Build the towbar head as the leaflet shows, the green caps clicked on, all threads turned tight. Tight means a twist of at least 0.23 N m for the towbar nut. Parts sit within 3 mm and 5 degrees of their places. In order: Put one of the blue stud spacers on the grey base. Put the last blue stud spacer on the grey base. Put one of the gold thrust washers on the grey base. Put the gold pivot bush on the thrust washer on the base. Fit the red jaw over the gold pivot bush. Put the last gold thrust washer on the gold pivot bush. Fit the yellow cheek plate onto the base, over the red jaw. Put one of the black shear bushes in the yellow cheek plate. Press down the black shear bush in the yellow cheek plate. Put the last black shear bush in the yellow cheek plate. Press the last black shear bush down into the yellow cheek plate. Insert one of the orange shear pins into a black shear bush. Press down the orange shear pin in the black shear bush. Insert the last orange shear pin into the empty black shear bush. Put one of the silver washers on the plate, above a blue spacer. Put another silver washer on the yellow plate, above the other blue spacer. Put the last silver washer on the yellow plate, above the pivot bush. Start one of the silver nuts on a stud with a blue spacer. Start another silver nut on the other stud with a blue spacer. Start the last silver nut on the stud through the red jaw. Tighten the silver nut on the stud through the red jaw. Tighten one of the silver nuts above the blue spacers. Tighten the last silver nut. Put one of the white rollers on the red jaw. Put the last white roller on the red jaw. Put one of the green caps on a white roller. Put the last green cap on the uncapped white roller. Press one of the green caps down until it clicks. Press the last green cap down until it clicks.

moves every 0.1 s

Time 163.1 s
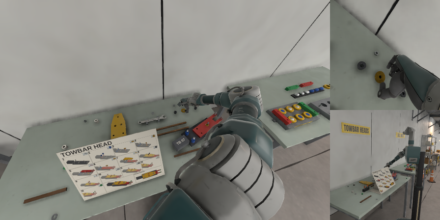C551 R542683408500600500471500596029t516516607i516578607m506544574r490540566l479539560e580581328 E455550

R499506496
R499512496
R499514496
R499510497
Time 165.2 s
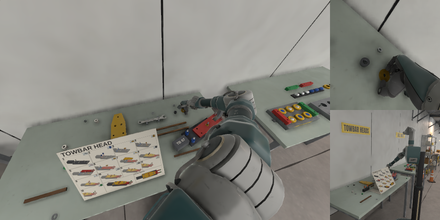C551 R542690408500600500471500596019t517522607i517570607m506544570r490540562l479539557e577586328 E455550

Ri500495499m501500497r500500497l500500498
hold
Rm500500497r500501498l500500498
hold
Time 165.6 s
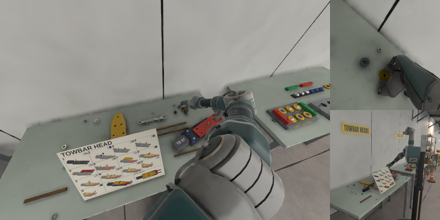C551 R542690408500600500471500596019t517522607i517570607m507544567r490540560l479540554e577586329 E455550

hold
Rt500504499m500501498r499501498l500501498
Re500505497
Re502509494
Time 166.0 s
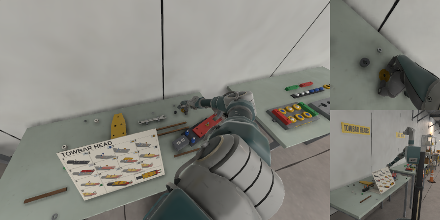C551 R542690408500600500471500596020t517522607i517570608m507545564r490542557l478541552e577587328 E455550

Rm500501498r500501499l500501499e503512492
Re503513492
R499500497e502513491
Re501514491
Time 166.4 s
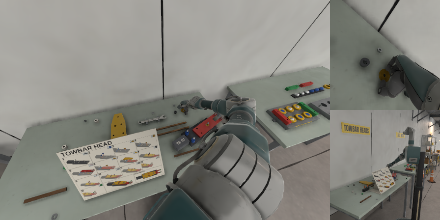C551 R542690408500600500471500596020t517522607i517570608m507546563r490542557l478542551e578591325 E455550

Re500516490
Re500516489
R499500497e499517489
Re498518488
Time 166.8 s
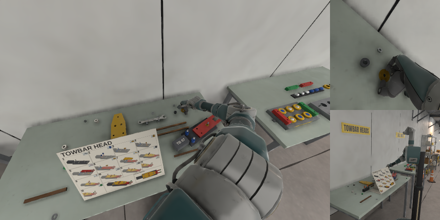C551 R542690408500600500471500596020t517522607i517570608m507546563r490542557l478542551e579597320 E455550

Re496519489
Re495520487
R500499497e495516490
R500497497
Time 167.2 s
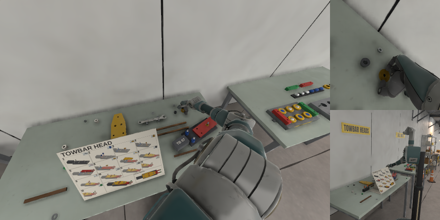C551 R542690407500600500471500596020t517522607i517570608m507546563r490542557l478542551e578604315 E455550

R499494498
R499491499e504492504
R500487498e508486506
R502482496500501500500e511483505
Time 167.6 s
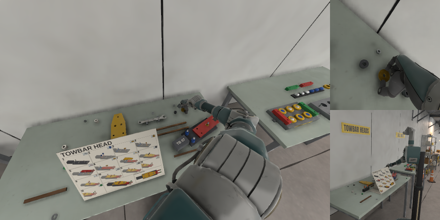C551 R542686407500600500471500596020t517522607i517569608m507546563r490542557l478542551e580601316 E455550

R507479491500503500500e517481499
R517478480500506500500e527476491
R526479470500509500500e534473483
R531481464500510500500e534475477
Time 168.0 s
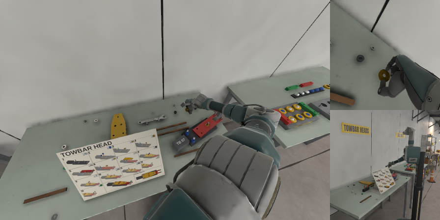C551 R550677399500600500481500598020t517522607i517569608m507546562r490542557l478542551e591591312 E455550

R532484462500511500500e530485470
R534486462500511500500t499504498i501494498r500501499e527494461
R535487462500511500500e524499456
R535486462500511500500e519508449
